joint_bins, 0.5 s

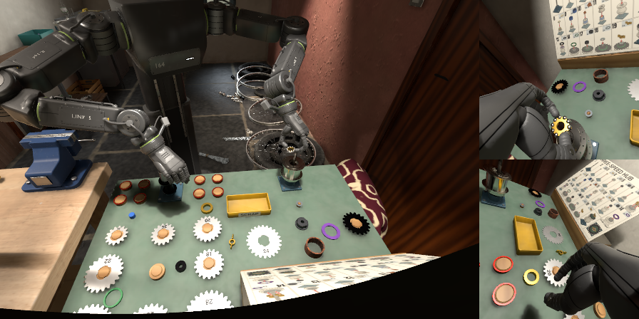R joints 65 64 -90 121 40 -48 61, 470 -184 931, -3 12 -99, 97 26 1, 10, tips 13 23 105, 13 55 105, 5 37 62, -9 34 55, -18 33 50. L joints 83 41 -103 99 42 -58 99, 596 138 962, 8 -25 -97, -96 -29 0, 15, tips 14 -20 91, 14 -57 92, 5 -37 55, -8 -36 49, -18 -34 44. Torso joints 789. Base. Camera 934 -315 1404, -60 45 -66, 60 80 0

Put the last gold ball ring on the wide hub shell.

128 128 128 128 128 128 128 33 128 128 128 128 128 128 128 128 128 128 128 128 128 128 128 126 131 128 123 131 136 118 37 127 130 128 127 126 129 128 128 130 128 129 130 128 128 129 128 128 128 128
